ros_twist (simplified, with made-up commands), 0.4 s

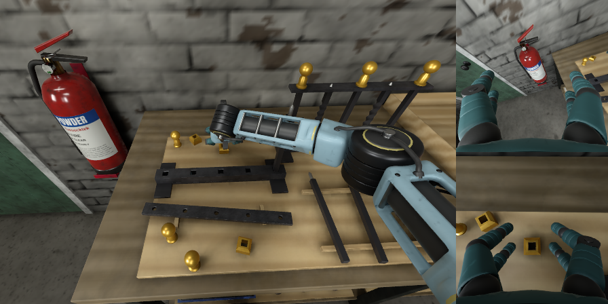R 661 -10 68, 62 2 -79, 3 -100 0, 57, tips 19 -36 131, 19 37 131, -19 37 131, -19 -36 131. L 395 459 461, 86 6 -51, -14 -93 -35, 112, tips 19 66 131, 19 -66 131, -19 -66 131, -19 66 131. Base. Head -3 46. Camera 134 -1 548, 69 -3 -72, -4 -100 0

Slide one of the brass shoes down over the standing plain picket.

right_twist: {linear: {x: 0.001, y: 0.000, z: -0.051}, angular: {x: 0.00, y: 0.00, z: 0.02}}
right_gripper: {position: 0.032}
right_thumb: {thumb_x: 0.000, thumb_y: 0.014, thumb_z: -0.002}
right_index: {index_x: 0.000, index_y: -0.014, index_z: -0.002}
right_middle: {middle_x: 0.000, middle_y: -0.016, middle_z: -0.002}
right_ring: {ring_x: 0.000, ring_y: 0.013, ring_z: -0.002}
left_twist: {linear: {x: 0.000, y: 0.000, z: 0.000}, angular: {x: 0.00, y: 0.00, z: 0.00}}
left_gripper: {position: 0.112}
left_thumb: {thumb_x: 0.000, thumb_y: 0.000, thumb_z: 0.000}
left_index: {index_x: 0.000, index_y: 0.000, index_z: 0.000}
left_middle: {middle_x: 0.000, middle_y: 0.000, middle_z: 0.000}
left_ring: {ring_x: 0.000, ring_y: 0.000, ring_z: 0.000}
cmd_vel: {linear: {x: 0.000, y: 0.000}, angular: {z: 0.000}}
head: {pan: 0.00, tilt: 0.00}
